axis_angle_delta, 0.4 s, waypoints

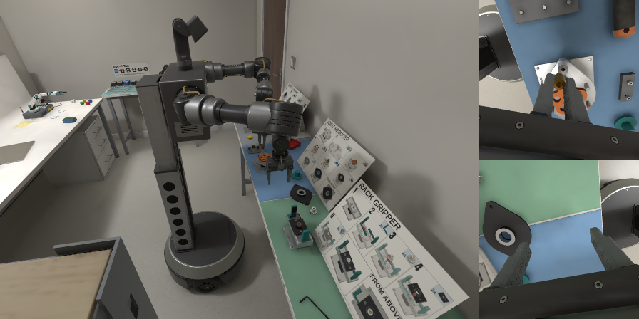R 421 -295 117, 0 0 -100, -100 -3 0, 81. L 414 59 113, -1 1 -100, 93 -37 -1, 15. Base. Camera 167 -1154 818, 8 83 -55, 99 -12 -4

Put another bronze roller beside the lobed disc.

right position: 0.0 0.0 0.0
left position: 4.2 -7.8 -0.8; rotation: -0.54 -0.83 0.14 0.4; gripper: 0.0
base: 0.0 0.0 0.0
